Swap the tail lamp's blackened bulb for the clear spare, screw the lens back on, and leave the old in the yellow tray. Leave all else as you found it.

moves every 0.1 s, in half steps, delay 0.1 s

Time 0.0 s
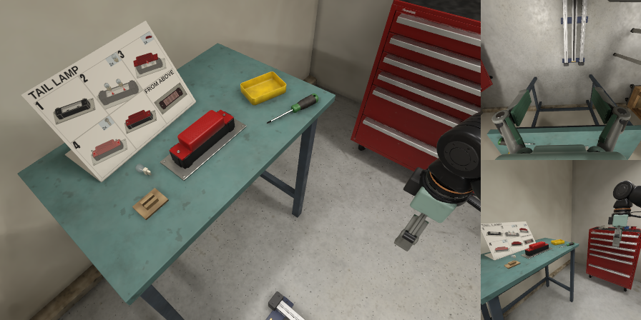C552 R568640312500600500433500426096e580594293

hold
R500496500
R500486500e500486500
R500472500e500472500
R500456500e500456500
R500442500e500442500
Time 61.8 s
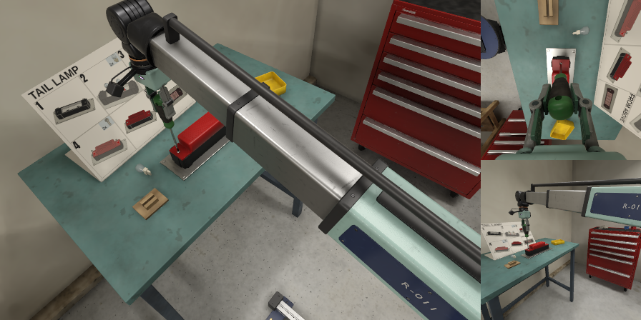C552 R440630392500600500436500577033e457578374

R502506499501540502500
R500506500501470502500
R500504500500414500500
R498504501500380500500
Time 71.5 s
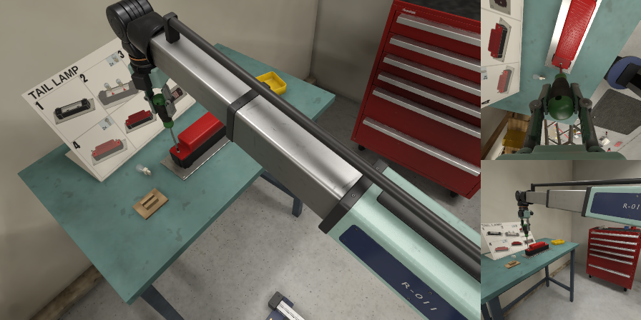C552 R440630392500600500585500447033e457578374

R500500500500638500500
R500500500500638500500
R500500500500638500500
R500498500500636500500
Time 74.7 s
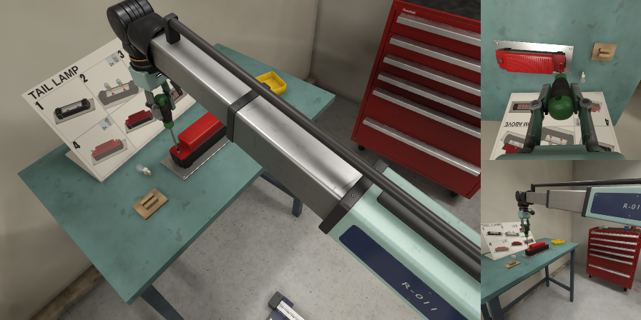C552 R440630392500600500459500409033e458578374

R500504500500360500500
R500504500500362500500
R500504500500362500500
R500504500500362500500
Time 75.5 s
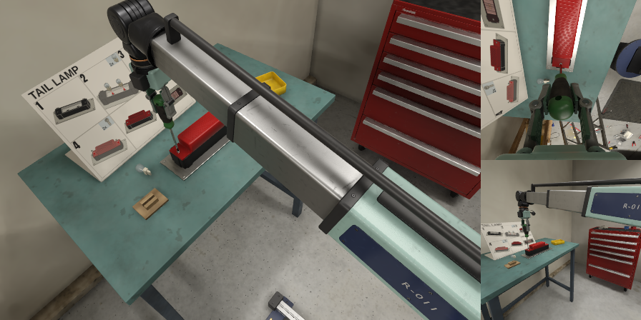C552 R441630392500600500594500465033e458578374

R500504500500362500500
R500504500500368500500
R498504501500406500500
R498504501499448498500
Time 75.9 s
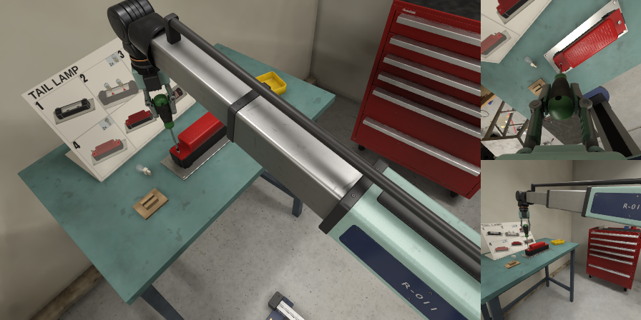C552 R441630392500600500591500541033e458578374

hold
R500504500
hold
R500504500500500500500
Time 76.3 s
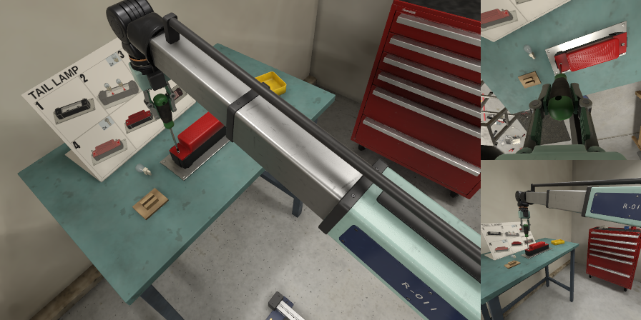C552 R440630392500600500585500553033e457578374

R500498500
R500494500500508500500
R500494500500544500500
R500496500500588500500
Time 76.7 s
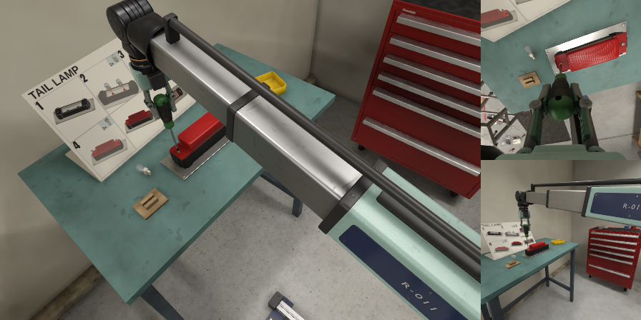C552 R440630392500600500586500551033e457577374

R500500500500620500500
R500500500500634500500
R500500500500636500500
R500498500500636500500
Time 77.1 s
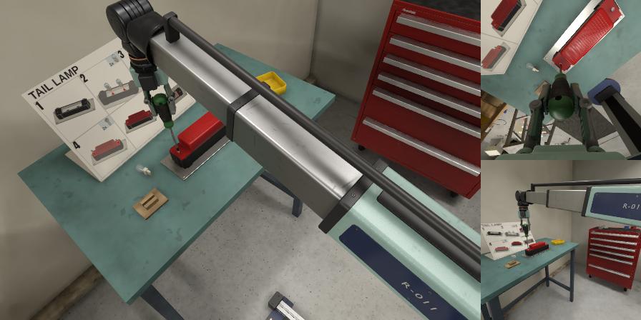C552 R440630392500600500599500485032e458577374

R500500500500636500500
R500500500500638500500
R500500500500638500500
R500500500500638500500
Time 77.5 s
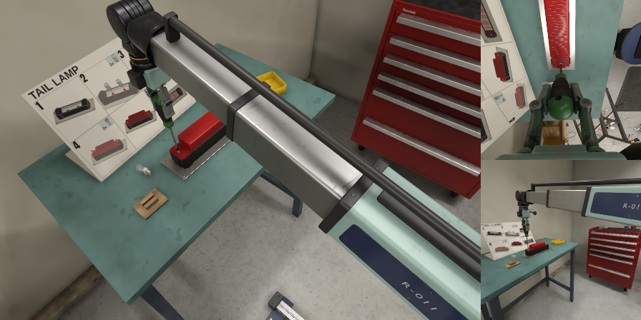C552 R440630392500600500557500418032e458577374

R500500500500636500500
R500500500500636500500
R500500500500636500500
R500498500500638500500
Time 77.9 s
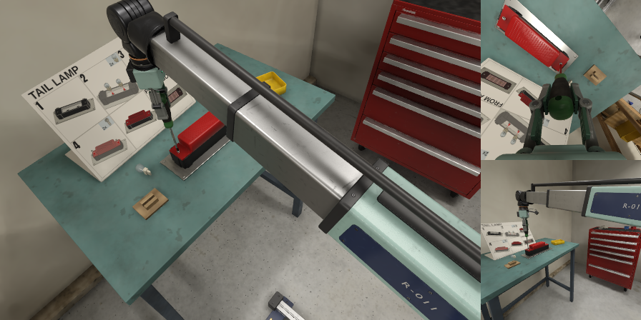C552 R440630392500600500479500402032e458578374

R500498500500638500500
R500498500500638500500
R500500500500636500500
R500500500500636500500
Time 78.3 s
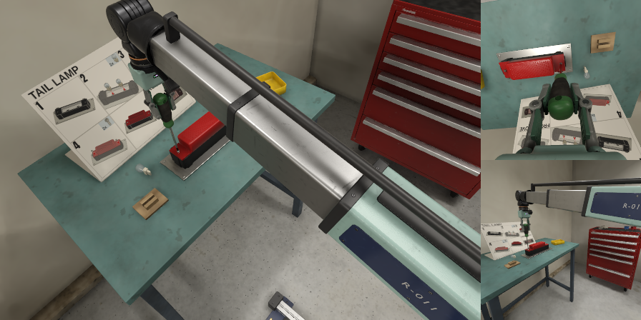C552 R440630392500600500415500448032e458577374

R500500500500636500500
R500500500500638500500
R500500500500638500500
R500500500500638500500
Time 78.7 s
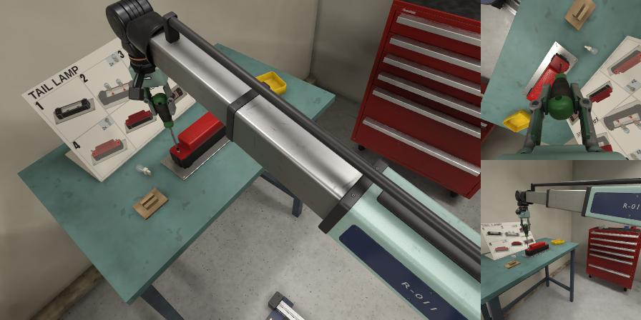C552 R440630392500600500404500526032e457577374

R500500500500636500500
R500500500500628500500
R502504499500592500500
R502506499500542500500
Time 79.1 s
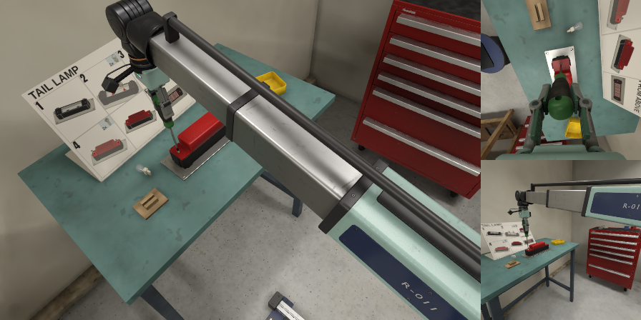C552 R440630392500600500450500587032e457578374

R500506500500472500500
R500506500500414500500
R500506500500378500500
R500504500500366500500
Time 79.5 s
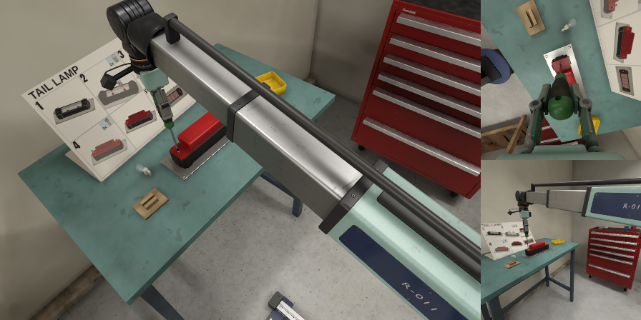C552 R440630392500600500436500577033e458578374

R500504500500362500500
R498504501500362500500
R498504501500360500500
R498504501500360500500
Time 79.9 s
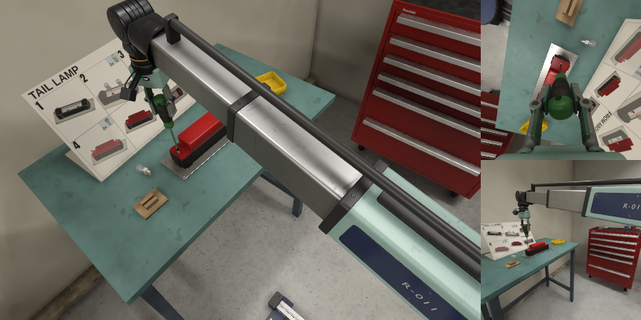C552 R440630392500600500400500507033e458578374

R498504501500360500500
R500504500500362500500
R500504500500362500500
R500504500500362500500
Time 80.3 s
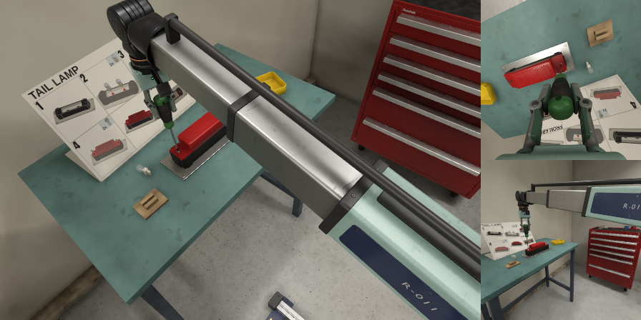C552 R440630392500600500426500433033e458578374

R498504501500360500500
R498504501500360500500
R500504500500360500500
R500504500500360500500
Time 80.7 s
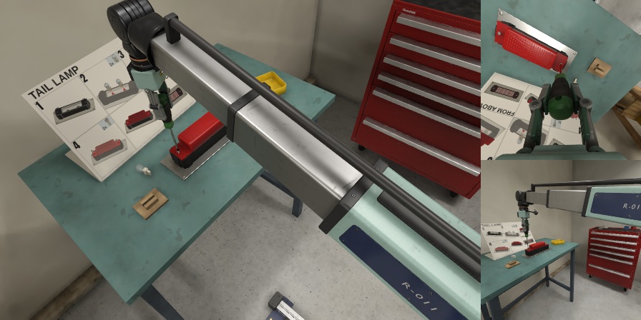C552 R440630392500600500499500400033e458578374

R500504500500362500500
R500504500500362500500
R500504500500362500500
R500504500500360500500
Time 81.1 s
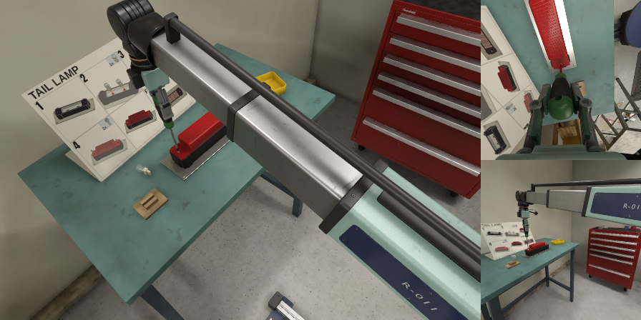C552 R440630392500600500572500430033e458578374

R500504500500360500500
R500504500500360500500
R500504500500360500500
R500504500500368500500
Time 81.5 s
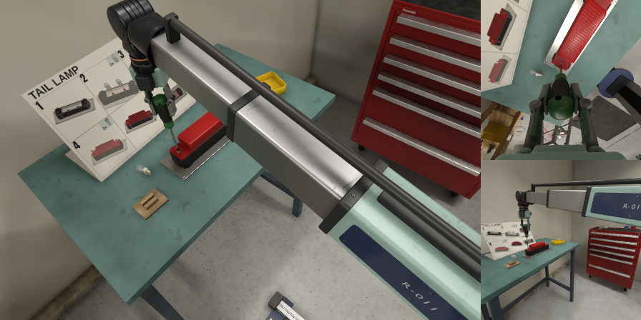C552 R440630392500600500600500505033e458578374

R500504500500406500500
R500504500500450500500
hold
hold
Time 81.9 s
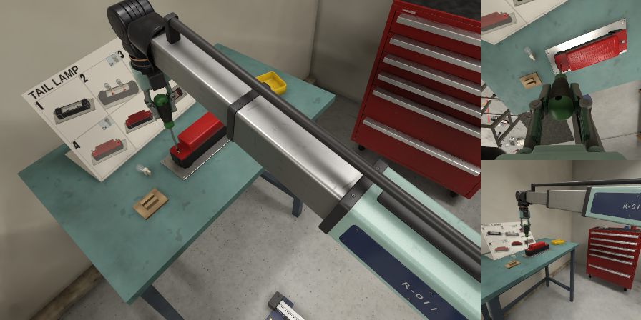C552 R441630392500600500585500552033e458578374

hold
R500498500
R500494500500506500500
R500494500500544500500
R499496498500588500500
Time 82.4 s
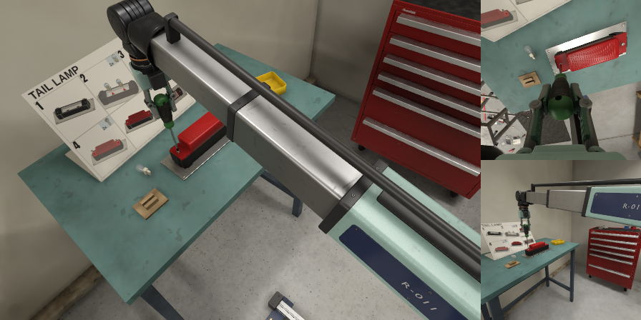C552 R441630392500600500586500551033e458577374

R500500500500622500500
R498500501500634500500
R500500500500636500500
R500500500500636500500
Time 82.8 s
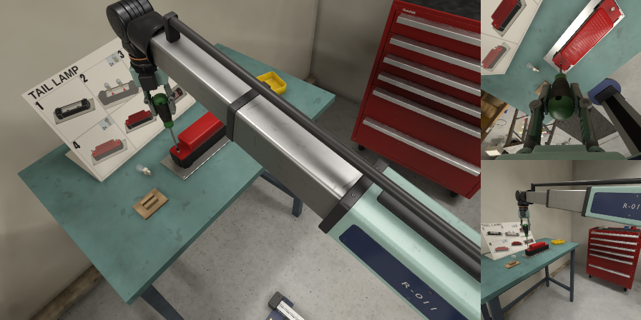C552 R440630392500600500599500485032e458577374

R500500500500636500500
R500500500500636500500
R500500500500636500500
R500498500500638500500
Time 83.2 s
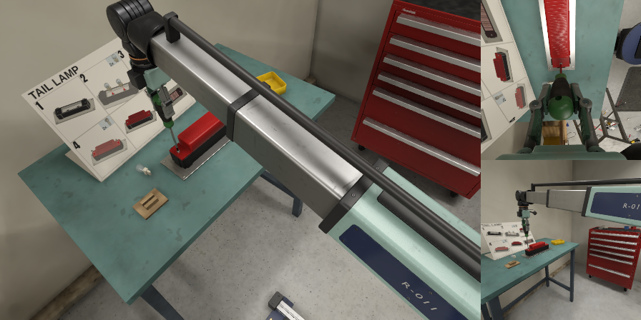C552 R440630392500600500557500418032e458577374

R500498500500638500500
R500498500500638500500
R500500500500636500500
R500500500500636500500
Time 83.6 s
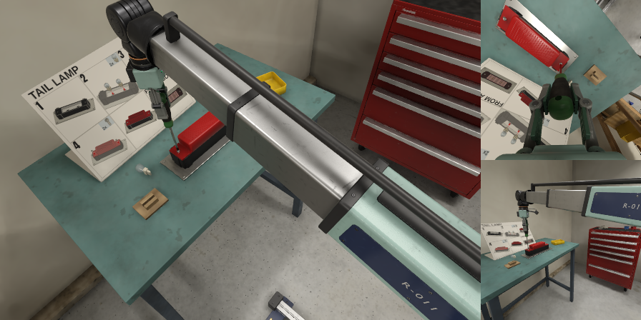C552 R440629392500600500479500402032e458577374

R500500500500636500500
R500500500500638500500
R500500500500638500500
R500500500500638500500
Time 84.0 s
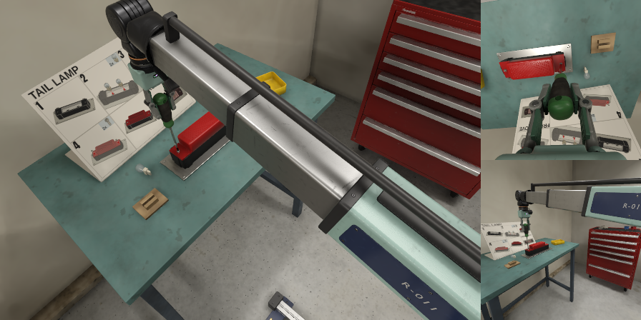C552 R440630392500600500415500448032e457577374

R500500500501636502500
R500500500501636502500
R500500500500636500500
R500498500500638500500
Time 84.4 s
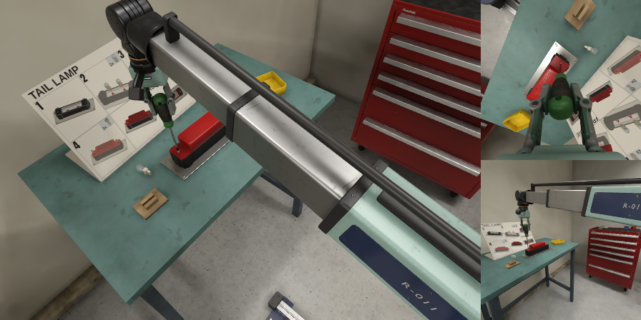C552 R440630392500600501403500526032e457577374

R500498500500638500500
R500500500500630500500
R500504500500592500500
R500508500500540500500
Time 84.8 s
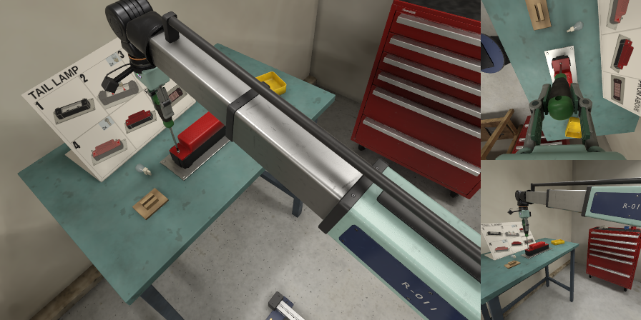C552 R440630392500600500451500587032e457577374

R500508500500470500500
R500506500500414500500
R500506500500380500500
R500504500500366500500
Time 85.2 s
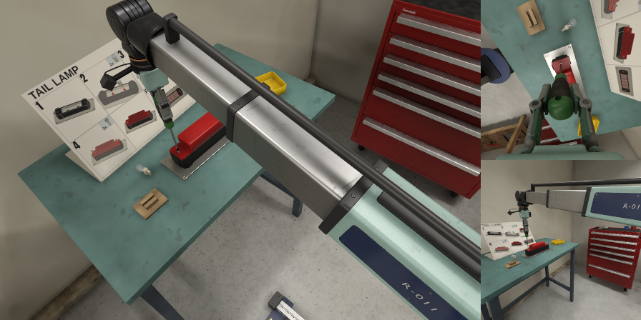C552 R440630392500600500436500577033e457578374

R500504500500362500500
R500504500500362500500
R500504500500362500500
R498504501500362500500
